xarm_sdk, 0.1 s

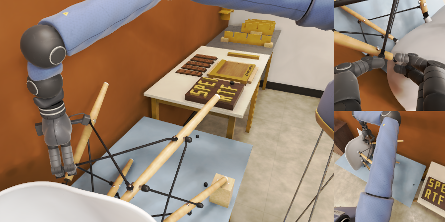R 937 -53 367, 0 0 -100, -24 97 0, 21, tips 0 -22 157, 15 21 160, -15 21 160. Base. Camera 686 528 889, -5 -86 -51, -100 6 0
arm.set_servo_cartesian([937.1, -52.8, 366.7, -179.8, -0.1, -166.4])
arm.set_gripper_position(115)
arm.move_thumb(0.0, -22.1, 157.0)
arm.move_index(15.2, 21.0, 159.7)
arm.move_middle(-15.2, 21.2, 160.1)
base.move(0.0, 0.0, 0.0)

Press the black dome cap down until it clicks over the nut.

arm.set_servo_cartesian([935.9, -52.7, 356.7, -179.9, -0.2, -166.3])
arm.set_gripper_position(120)
arm.move_thumb(0.0, -22.7, 158.3)
arm.move_index(15.2, 20.9, 159.8)
arm.move_middle(-15.2, 21.9, 160.0)
base.move(0.0, -0.1, 0.0)
